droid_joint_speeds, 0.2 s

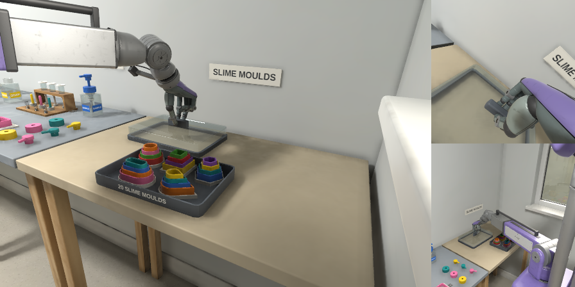R joints 22 86 151 17 -53 -29, 747 -217 61, 0 0 -100, 100 2 0, 13, tips 15 34 122, 24 61 123, 7 62 123, -9 31 77, -18 32 69. Torso joints 602. Base. Camera 132 -684 293, 82 44 -37, 49 -87 3

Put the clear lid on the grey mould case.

[0.00, 0.00, -0.001, 0.00, 0.00, 0.00, 1.00, 0.003, 0.011, -0.003, 0.000, -0.007, 0.000, -0.002, -0.007, -0.001, 0.000, -0.002, -0.009, 0.006, -0.003, -0.011, 0.000, 0.000, 0.000, 0.00]
